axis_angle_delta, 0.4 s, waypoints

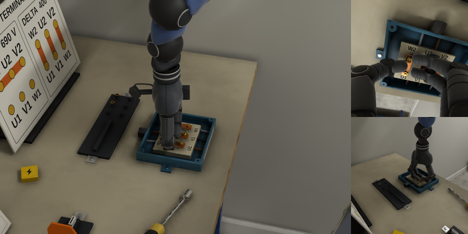R 664 -146 834, -4 -3 -100, 60 -80 0, 6, tips 0 -15 158, 15 14 160, -15 14 160. Base. Camera -25 680 1718, 50 -62 -60, -77 -64 2

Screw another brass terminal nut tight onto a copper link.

position: -0.1 0.1 0.0; rotation: 0.02 0.01 -1.00 6.9; gripper: 0.0; thumb: 0.0 0.7 -0.3; index: 0.0 -0.7 -0.2; middle: 0.0 -0.7 -0.2
base: 0.0 0.0 0.0
